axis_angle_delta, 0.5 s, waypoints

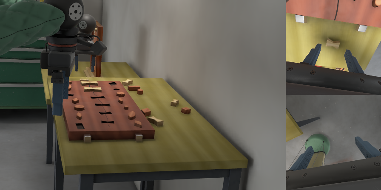R 493 -463 234, 0 0 -100, 0 -100 0, 110. L 476 658 38, 0 -1 -100, -99 -11 0, 63. Base. Camera 605 -1499 568, 7 96 -28, 100 -5 8

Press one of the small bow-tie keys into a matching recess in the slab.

right position: 0.0 0.0 0.0; rotation: 0.97 -0.24 0.05 0.1
left position: 0.0 0.3 -0.1; rotation: 0.97 -0.16 0.15 0.2
base: 0.0 0.0 0.0
